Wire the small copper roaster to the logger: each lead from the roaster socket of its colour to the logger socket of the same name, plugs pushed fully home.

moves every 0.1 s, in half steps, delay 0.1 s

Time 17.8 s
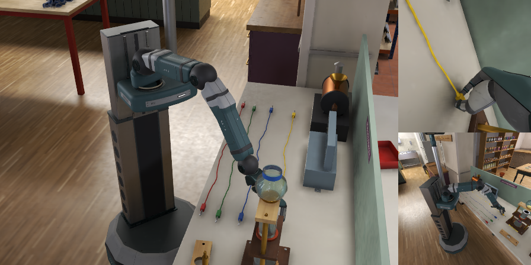C532 R563785548488588455597500474006t515531624i516559626m506544574e502669617

Rt501511497m500500497
Rm500500497
R500500500t501512497i502487496m500500497
R501488504500498502500t502518494i503482493m500500497
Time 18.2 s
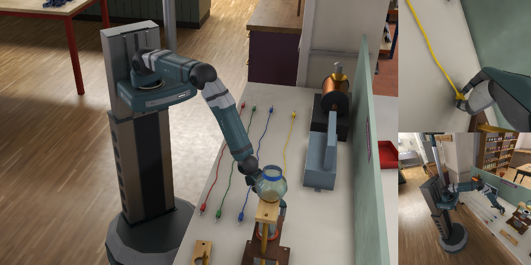C532 R563785548488588455597500474004t515532624i516558625m506544571e502669617

R501470513499494504500m500500497
R504450530498488508500t501513496i502487495m500500497
R505440550497482512500t501508498i501492498m500500497
R507450577497476514500t501509497i502491497m500500497
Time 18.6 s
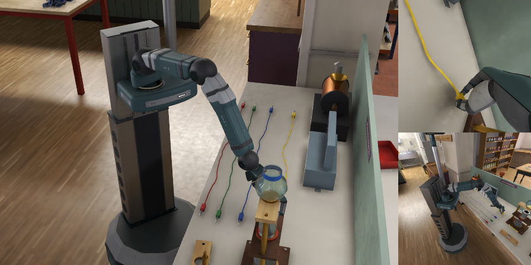C532 R563780551487588454597503478004t515532624i516558625m506544567e502663619

R505466597497472516500t501512497i502489496m500500497
R504482611497470516500t501513496i502486495m500501498
R504488613497470516500t501516495i502485494
R505492616497468516500t502518494i503483493
